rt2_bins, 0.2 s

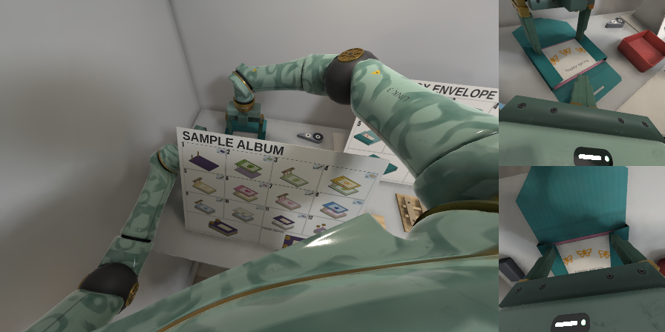R 595 -182 21, -1 1 -100, -48 -88 0, 103. L 508 -95 34, 22 -83 -51, -96 -26 2, 0. Base. Camera 134 -24 543, 50 -19 -85, -36 -93 0

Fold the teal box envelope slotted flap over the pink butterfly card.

0 128 128 128 128 128 128 16 113 147 129 120 131 141 255 128 128 128
